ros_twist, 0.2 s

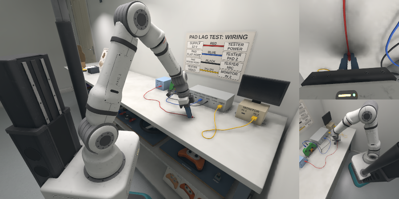R 437 316 15, 33 -10 -94, 28 96 0, 9. Base. Camera 299 -367 434, -12 89 -43, 99 12 -2

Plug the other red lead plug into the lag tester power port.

twist: {linear: {x: 0.000, y: 0.001, z: 0.023}, angular: {x: 0.00, y: 0.00, z: 0.00}}
gripper: {position: 0.000}
cmd_vel: {linear: {x: 0.000, y: 0.000}, angular: {z: 0.00}}
